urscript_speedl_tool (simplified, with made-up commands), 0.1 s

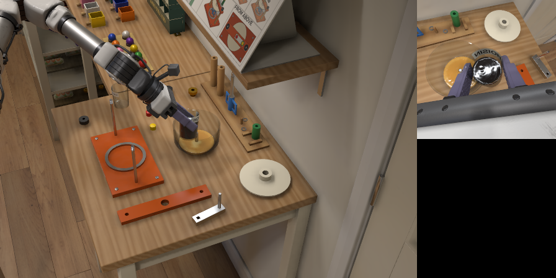R -33 891 1053, 73 68 -8, 17 -29 -94, 50. Base. Camera 1028, 1 67 74, 100 -2 0

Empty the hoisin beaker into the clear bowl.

speedl(in_tool([0.000, 0.000, 0.000, 0.00, 0.00, 0.00]), a=5)
rq_move(161)
set_base([0.000, 0.000, 0.00])
